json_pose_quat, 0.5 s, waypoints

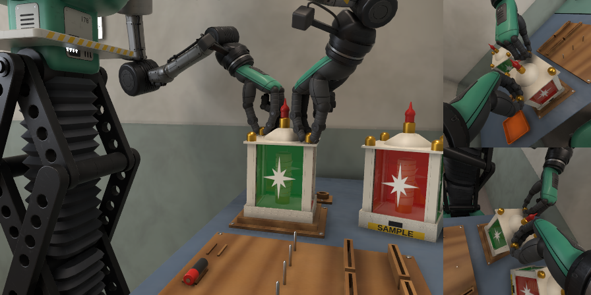R 477 25 973, 0 0 -100, -67 75 0, 9, tips 17 35 124, 23 59 125, 6 59 124, -9 41 57, -21 41 52. L 371 130 974, 1 -1 -100, -99 16 -1, 9, tips 15 -34 124, 24 -59 125, 6 -58 125, -10 -41 57, -22 -41 52. Base. Camera 523 -604 1028, -31 94 -13, 95 31 0
{"right": {"position": [0.477, 0.025, 0.973], "rotation": [0.002, -0.357, 0.934, 0.001], "gripper": 0.009, "thumb": [0.017, 0.035, 0.124], "index": [0.023, 0.059, 0.125], "middle": [0.006, 0.059, 0.124], "ring": [-0.009, 0.041, 0.057], "little": [-0.021, 0.041, 0.052]}, "left": {"position": [0.371, 0.130, 0.974], "rotation": [0.000, 0.647, -0.763, 0.005], "gripper": 0.009, "thumb": [0.015, -0.034, 0.124], "index": [0.024, -0.059, 0.125], "middle": [0.006, -0.058, 0.125], "ring": [-0.010, -0.041, 0.057], "little": [-0.022, -0.041, 0.052]}, "base": [0.000, 0.000, 0.000]}

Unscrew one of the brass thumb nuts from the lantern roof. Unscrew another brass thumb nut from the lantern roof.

{"right": {"position": [0.476, 0.026, 0.974], "rotation": [0.009, -0.300, 0.954, 0.009], "gripper": 0.013, "thumb": [0.016, 0.033, 0.124], "index": [0.023, 0.061, 0.125], "middle": [0.006, 0.060, 0.124], "ring": [-0.010, 0.041, 0.057]}, "left": {"position": [0.371, 0.130, 0.975], "rotation": [0.006, 0.598, -0.802, -0.001], "gripper": 0.013, "thumb": [0.015, -0.033, 0.124], "index": [0.024, -0.060, 0.125], "middle": [0.006, -0.060, 0.125], "little": [-0.021, -0.041, 0.052]}}
